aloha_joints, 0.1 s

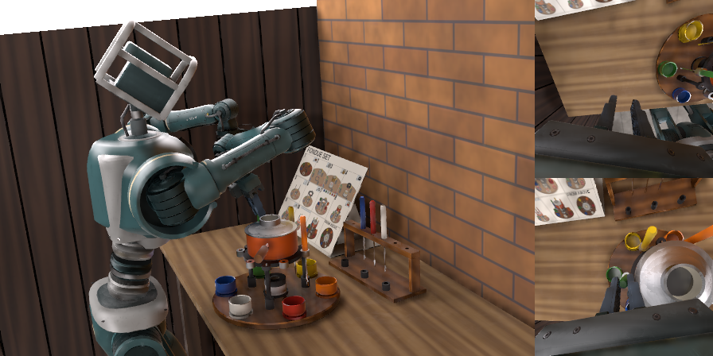R joints 108 -5 -100 109 -98 77 -75, 341 110 230, 37 8 -93, 19 -98 -1, 14. L joints 102 81 -88 125 -80 100 -154, 339 336 274, 0 0 -100, -34 -94 0, 26. Torso joints 435. Base. Camera -188 -1543 803, 31 91 -27, 94 -34 -8
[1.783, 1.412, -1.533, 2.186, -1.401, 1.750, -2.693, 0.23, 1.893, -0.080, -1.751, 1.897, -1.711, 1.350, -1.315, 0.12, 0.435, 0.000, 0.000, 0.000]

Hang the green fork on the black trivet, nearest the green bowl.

[1.783, 1.412, -1.533, 2.186, -1.401, 1.751, -2.693, 0.23, 1.893, -0.077, -1.751, 1.898, -1.711, 1.350, -1.318, 0.23, 0.435, 0.000, 0.000, 0.000]
